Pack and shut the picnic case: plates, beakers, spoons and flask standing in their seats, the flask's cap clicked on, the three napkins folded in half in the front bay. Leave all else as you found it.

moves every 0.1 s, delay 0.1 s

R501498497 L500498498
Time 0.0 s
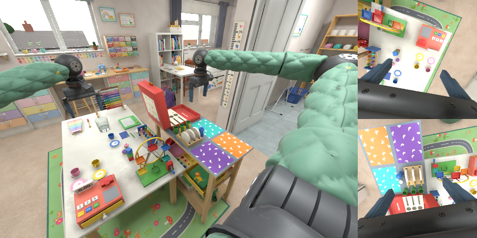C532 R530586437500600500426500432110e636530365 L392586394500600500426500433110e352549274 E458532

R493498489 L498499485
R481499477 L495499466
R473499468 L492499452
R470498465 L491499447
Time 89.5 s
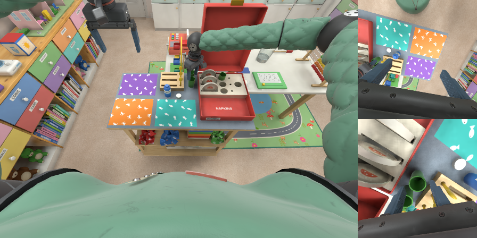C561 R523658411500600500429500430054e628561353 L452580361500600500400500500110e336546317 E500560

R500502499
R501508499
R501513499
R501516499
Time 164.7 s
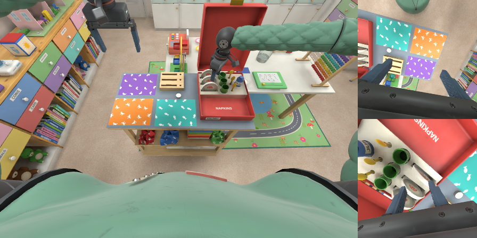C561 R551644395501600500437500422050e656554333 L452579361500600500400500500110e336546318 E500560

R462499491501516500500e474506522
R462499491501516501500e472505522
R463499491500516501500e472505521
R463500491500516500500
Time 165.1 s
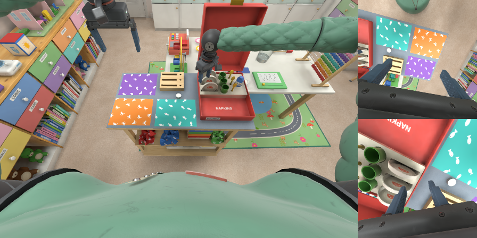C561 R536645392501600501421501439050e646556341 L452580361500600500400500500110e336546318 E500560

R464500491500516500500
R464501491500516501500
R464501491500515501500
R467507493500513500500e470510517
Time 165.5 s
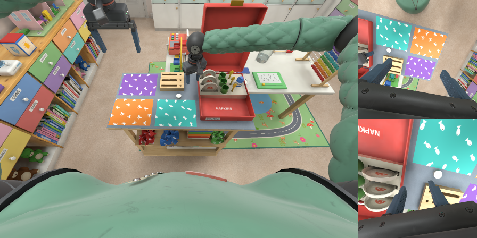C561 R520646389500600500408501460050e635559349 L452580361500600500400500500110e336546318 E500560

R469516494500510500500e467513517
R474525496500506500500e472519513
R480531498e475523510
R488530500e482521506
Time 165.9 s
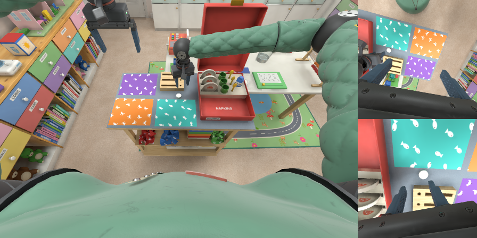C561 R506652386501600500403501474050e624563355 L452580361500600500400500500110e336546318 E500560

R493528498e485520504
R497524499
R499522499
R501517499
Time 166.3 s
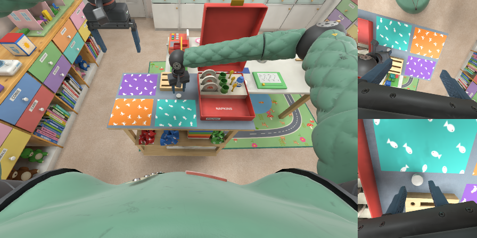C561 R502665386501600500403501475050e618571357 L452580361500600500400500500110e336546318 E500560

R501512499
R501506499
hold
hold
